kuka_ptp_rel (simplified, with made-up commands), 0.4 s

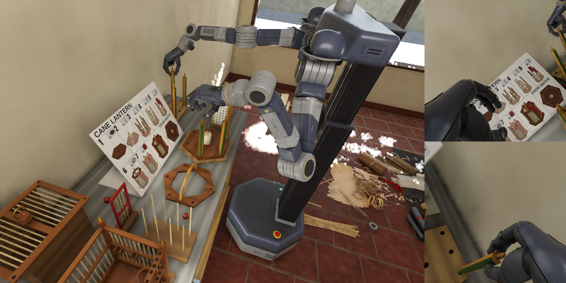R joints -22 87 100 37 -65 -58 -57, 733 -100 211, 0 0 -100, 87 50 0, 14, tips 15 31 124, 24 60 125, 6 60 125, -10 40 59, -21 40 53. L joints 93 41 -43 121 72 -87 -16, 411 378 336, 36 -9 -93, -91 19 -37, 32, tips 15 -23 124, 24 -70 125, 6 -70 126, -10 -40 66, -22 -39 60. Torso joints 658. Base. Camera 226 963 735, 17 -74 -65, -95 -29 9

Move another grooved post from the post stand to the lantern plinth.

R: PTP_REL {A1 -7.05, A2 6.48, A3 1.53, A4 12.59, A5 0.21, A6 -10.18, A7 -13.83}
R: GRIP(0.0)
R: SET_thumb({thumb_x 0.0, thumb_y 1.1, thumb_z -0.6})
R: SET_ring({ring_x -0.4, ring_y 0.8, ring_z -1.0})
R: SET_little({little_x -0.3, little_y 0.9, little_z -1.0})
L: PTP_REL {A1 0.03, A2 0.07, A3 0.08, A4 -0.03, A5 0.12, A6 -0.04, A7 0.00}
L: GRIP(32.1)
